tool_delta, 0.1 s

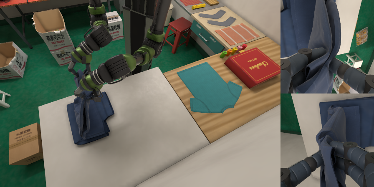R -288 554 416, -35 88 -31, 81 45 37, 1, tips 0 -7 142, 12 11 145, -12 11 145. L -224 541 287, -46 88 -6, -81 -45 -37, 0, tips 0 7 141, 12 -10 145, -12 -8 144. Base. Camera 865, 4 87 50, 100 -5 0

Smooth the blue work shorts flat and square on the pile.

R496481475498500501499t500523486i500480490m500480490 L496520474502500500500t500479488i500519491m500518491 B500500500
